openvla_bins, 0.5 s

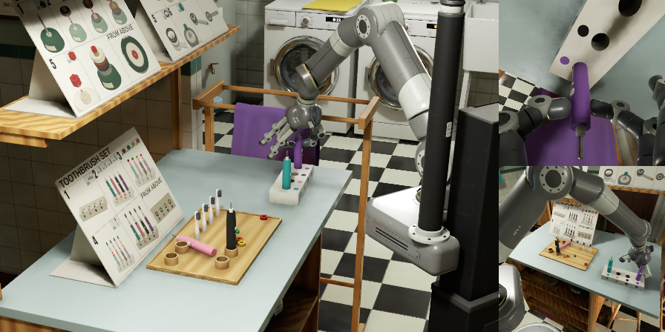R 155 -65 2521, -11 74 66, -97 7 -24, 19, tips 0 -24 157, 30 95 176, 0 18 160, -30 108 170. Camera 1867, 0 -92 -38

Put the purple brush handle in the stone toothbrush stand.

128 138 132 128 128 128 38 128 120 130 128 128 128 128 141 133 128 128 128
